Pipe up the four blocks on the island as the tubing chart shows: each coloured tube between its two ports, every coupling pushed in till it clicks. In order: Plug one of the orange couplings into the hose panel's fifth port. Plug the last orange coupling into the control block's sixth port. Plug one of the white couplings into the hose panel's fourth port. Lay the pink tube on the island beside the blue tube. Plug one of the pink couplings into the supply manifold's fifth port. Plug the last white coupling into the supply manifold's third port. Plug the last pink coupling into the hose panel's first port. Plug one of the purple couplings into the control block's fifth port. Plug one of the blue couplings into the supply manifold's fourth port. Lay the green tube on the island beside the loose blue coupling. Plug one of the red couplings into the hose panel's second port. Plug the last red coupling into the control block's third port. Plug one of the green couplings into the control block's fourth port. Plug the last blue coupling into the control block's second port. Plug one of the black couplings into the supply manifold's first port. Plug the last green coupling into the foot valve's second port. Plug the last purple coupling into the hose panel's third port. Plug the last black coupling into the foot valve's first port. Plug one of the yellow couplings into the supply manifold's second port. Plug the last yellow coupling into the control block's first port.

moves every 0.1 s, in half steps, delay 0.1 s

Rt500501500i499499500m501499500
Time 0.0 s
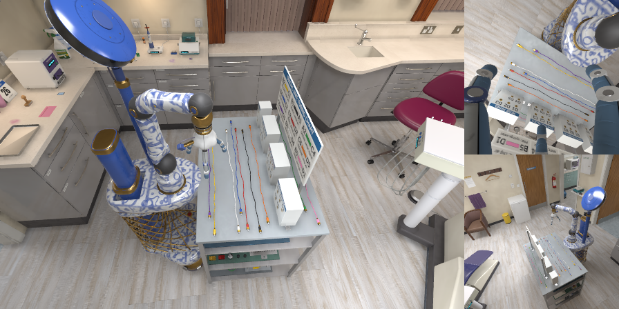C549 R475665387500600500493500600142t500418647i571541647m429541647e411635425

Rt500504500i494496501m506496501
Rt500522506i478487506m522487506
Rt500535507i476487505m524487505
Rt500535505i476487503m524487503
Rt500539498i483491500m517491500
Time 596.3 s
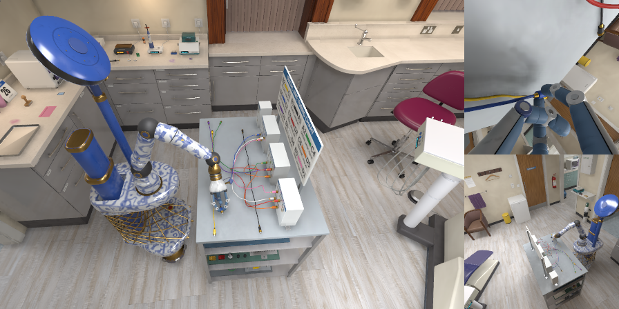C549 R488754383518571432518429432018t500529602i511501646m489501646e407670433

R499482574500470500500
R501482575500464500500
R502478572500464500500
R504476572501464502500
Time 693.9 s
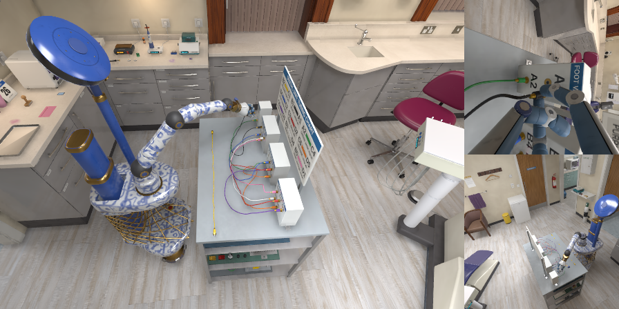C549 R534736548569558544572441464018t500529601i510500645m488501646e427692473

R512508512
R516502505
R523500502
R529498499
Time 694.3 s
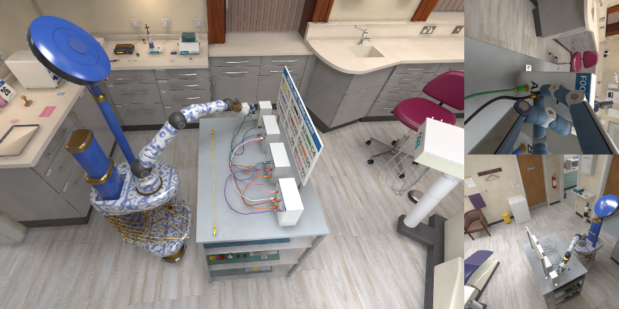C549 R537738550569558543572441464018t500529603i510500645m488501646e429695475

R521500498
hold
hold
hold
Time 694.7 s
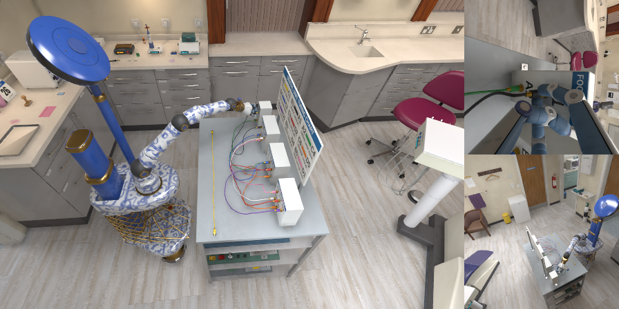C549 R540737550569558543572441464018t500529603i510496643m488498644e432698475

R506500499
hold
hold
R509500500
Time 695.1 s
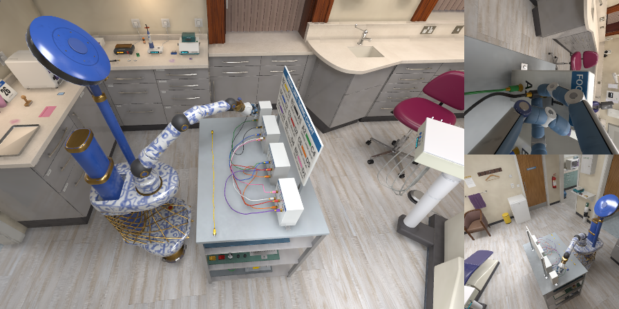C549 R540737550569558543572441464018t500529603i510496643m488498644e432698475

hold
R509500500
hold
hold
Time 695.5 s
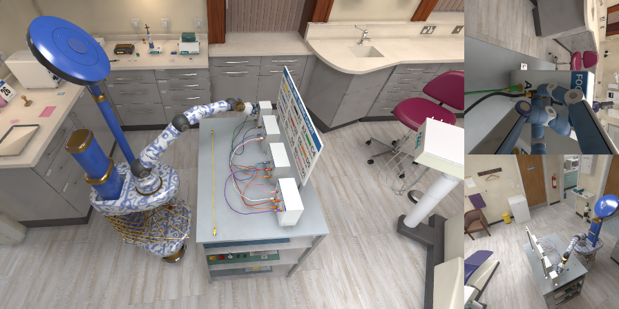C549 R541737550569558543572441464019t500529603i510495643m488497644e432699475

R504500498
R501498497
R505498497
R513498498
R517500498
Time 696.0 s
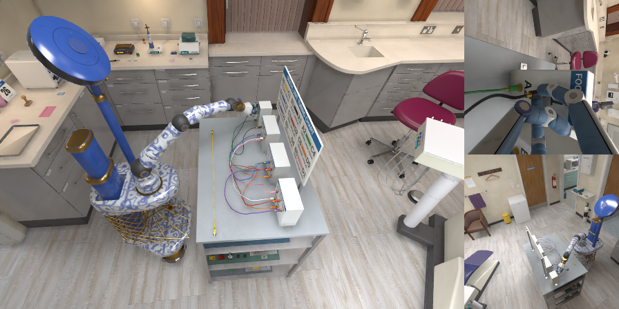C549 R541737550569558543572441464019t500529603i510495643m489497644e432698475

R515500499
R513502500
hold
hold
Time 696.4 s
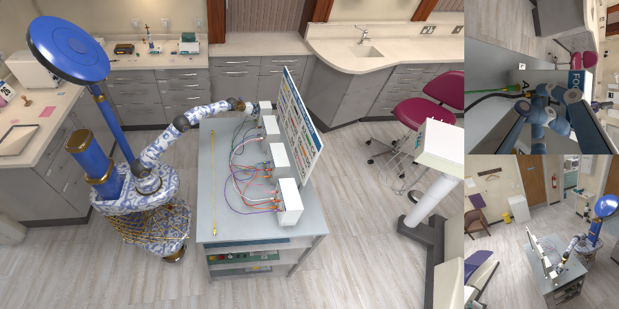C549 R542736550569558544572441464019t500529603i510493642m489497644e433700475

R508504498
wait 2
R504504498
R499504498
R496504497
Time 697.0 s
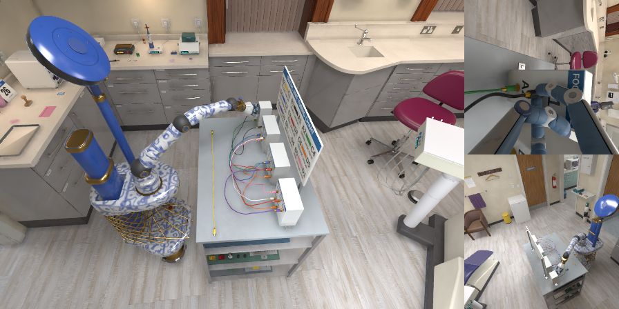C549 R542736550569558544572441463019t500529603i510493642m489497644e433700475

R496502497
hold
hold
hold
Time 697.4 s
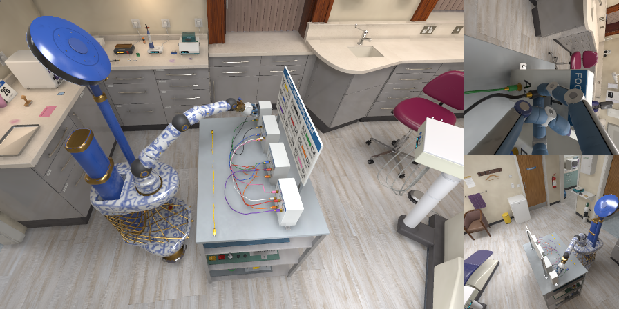C549 R541737550569557543572441463018t500529603i511495644m490500644e432698475

hold
Rt500500499i510506500m490506499
Ri510506499
Rm490505499
R498500501i509507502m492506501
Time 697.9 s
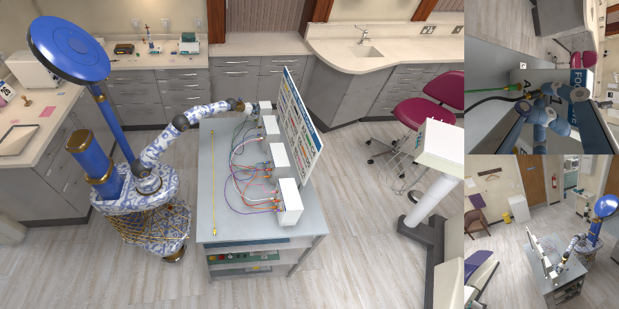C549 R541737550569557543572441463026t500529602i517500643m484504643e432698475

Ri501507503m499504502
Ri498506503m502503503
Rm508503503
Ri495504502m511503502
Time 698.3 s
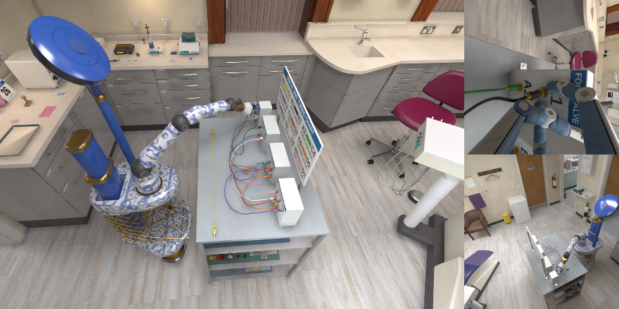C549 R541737550569557543572441463030t500529602i520506645m482507645e432698475

Ri494505502m511505502
Ri494506502m506507502
Ri496507502m498508502
Ri500507502m490509501
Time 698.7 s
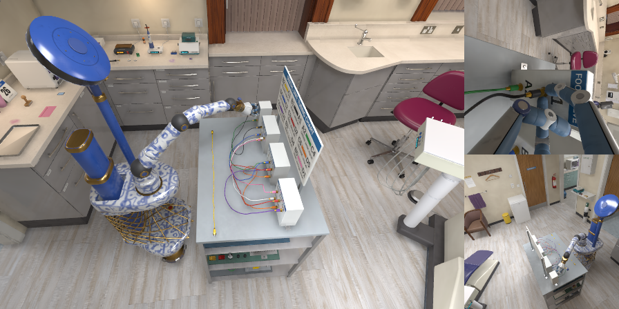C549 R540737550569558543572441463022t500529602i514507647m491507647e431698475

Ri502508502m490510501
Ri505508501m489510500
Ri507508501m488511502
Ri509508501m488510504
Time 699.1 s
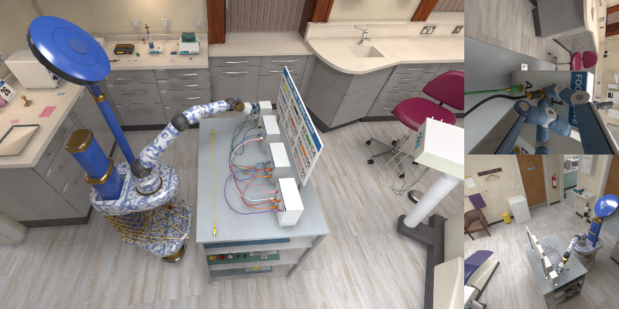C549 R540737550569558544572441464026t500529602i513508646m485511644e431698475

Ri510507503m493507505
Ri510505504m501503504
hold
hold
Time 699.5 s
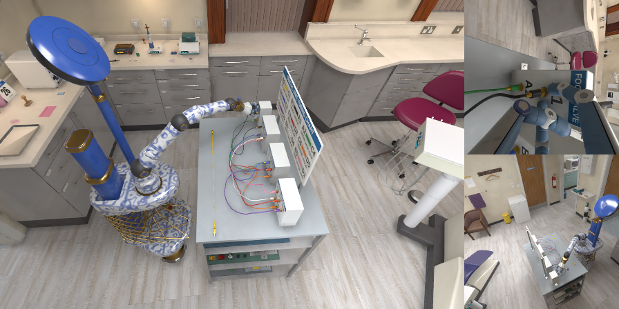C549 R540737549569558543572441463029t500529602i519508646m485509646e431698475

hold
hold
R503508505
R497514508
R491518509i495499499m500501500
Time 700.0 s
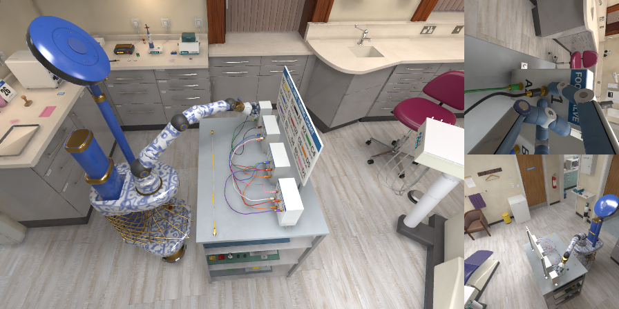C549 R540737550569557543572441463029t500529602i520509647m486510647e431697475

R490514507i489497498m499499500
R494508505i488495497m500497499
Ri497499499m499498500
Ri502501500
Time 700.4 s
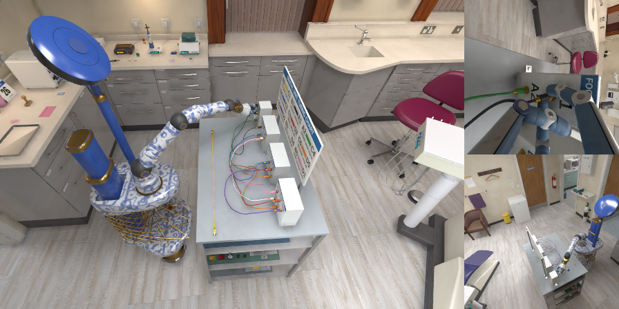C549 R538740551570557543572441463026t500529602i514508647m485510647e430697476

Ri505502500m500499499
Ri506502500
Ri502501500
R498498501m499501500
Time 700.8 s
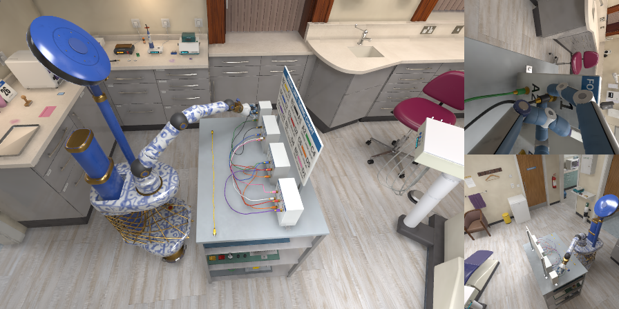C549 R538740551569557543572441463029t500529602i518510646m485509646e430697476

R498496501i498500500
R498496501
R500498500499500498500
hold
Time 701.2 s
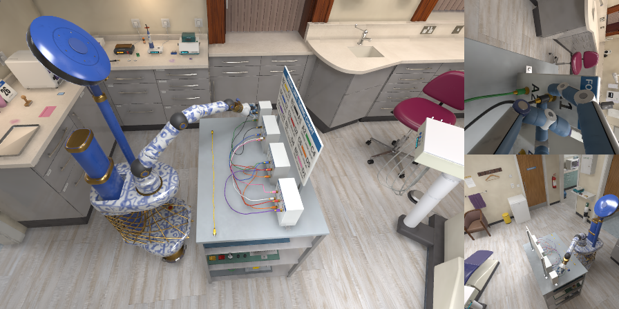C549 R538740551569557543572441463029t500529602i517510646m484510646e429697476

hold
R496500497
R493500495m500500501
R493500495
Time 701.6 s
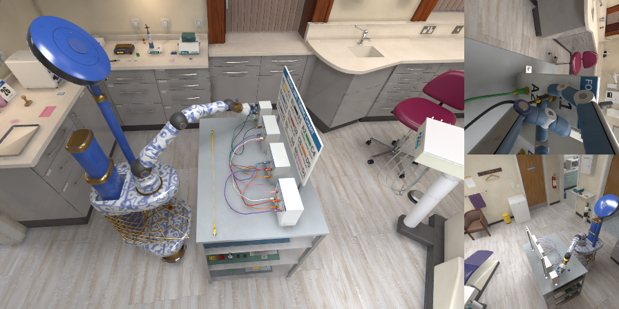C549 R537740551570557543571440463029t500529602i517510646m484510646e429695476

hold
hold
Ri491495500m508495499
Ri486492495m516491494
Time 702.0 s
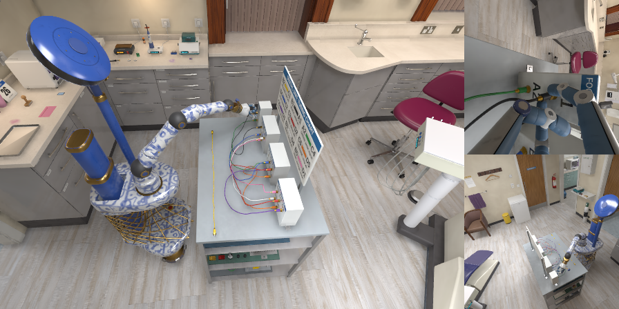C549 R537740551570557543571440464029t500529602i517510646m483510647e428695475

Ri485492494
Ri482490490m518490490
Ri481492490m518491489
Ri482496492m519495490
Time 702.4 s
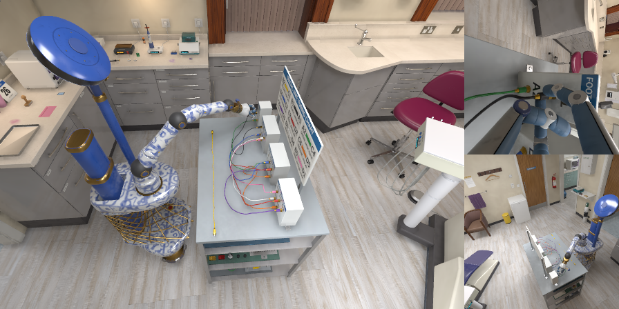C549 R537740551570557543571440464019t500529602i512503646m489503646e428695475

Ri483499493m519498491
Ri483500492
Rm518499491
hold
